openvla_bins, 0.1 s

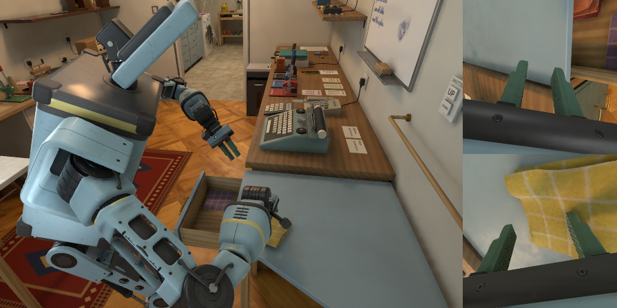R 133 223 905, 31 48 82, -43 84 -33, 63. L 12 6 1092, 60 80 9, -61 37 70, 30. Base. Camera 1459, -4 -84 -55

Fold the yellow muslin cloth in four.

125 131 123 128 128 128 149 128 128 128 128 128 128 71 128 128 128
